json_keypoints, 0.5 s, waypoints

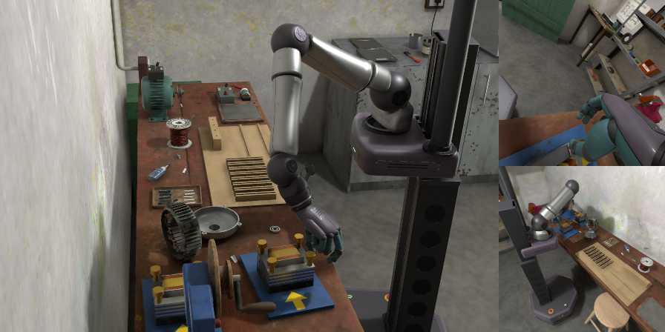R 257 405 111, 0 0 -100, -88 47 0, 36, tips 16 20 124, 24 72 125, 6 71 125, -10 41 66, -21 39 59. Base. Camera 387 1651 994, 4 -89 -46, -100 -5 2
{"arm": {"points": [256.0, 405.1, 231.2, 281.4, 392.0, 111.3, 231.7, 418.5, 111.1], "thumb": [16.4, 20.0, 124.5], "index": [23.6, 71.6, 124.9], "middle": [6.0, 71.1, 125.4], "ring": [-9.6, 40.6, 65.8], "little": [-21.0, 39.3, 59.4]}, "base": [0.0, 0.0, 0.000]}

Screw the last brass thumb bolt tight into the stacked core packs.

{"arm": {"points": [256.6, 435.5, 231.6, 280.7, 423.2, 111.6, 233.3, 448.3, 111.5], "thumb": [15.4, 23.1, 124.8], "index": [23.5, 70.7, 124.9], "middle": [5.9, 71.2, 125.4], "ring": [-9.6, 40.3, 64.9], "little": [-20.8, 39.3, 59.6]}, "base": [0.2, 0.2, 0.000]}
